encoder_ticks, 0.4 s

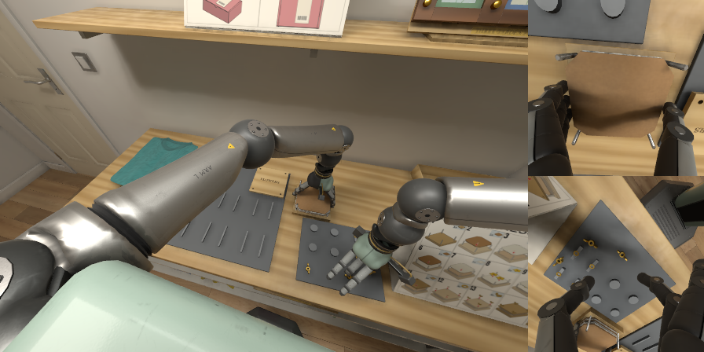R joints 105 37 -123 129 -64 -6 32, 389 -178 102, 1 -1 -100, -82 57 -1, 63, tips 0 -41 145, 23 102 129, 0 39 147, -23 101 131. L joints 85 -9 -114 42 -70 12 59, 623 -24 44, 1 0 -100, -9 100 0, 126, tips 0 79 143, 23 -73 146, 0 -73 146, -23 -73 146. Torso joints 767. Base. Head 19 49. Camera 130 24 691, 62 21 -75, 32 -95 0
3244,2470,644,3515,1316,1982,2415,63,0,-41,145,23,102,129,0,39,147,-23,101,131,3013,1941,756,2521,1248,2189,2725,126,0,79,143,23,-73,146,0,-73,146,-23,-73,146,767,0,0,2048,2262,2602

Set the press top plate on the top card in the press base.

3244,2470,644,3515,1316,1982,2415,63,0,-42,145,23,102,130,0,39,147,-23,104,128,3028,1952,768,2544,1236,2186,2731,126,0,83,140,23,-80,143,0,-80,143,-23,-80,143,767,0,0,2048,2262,2602
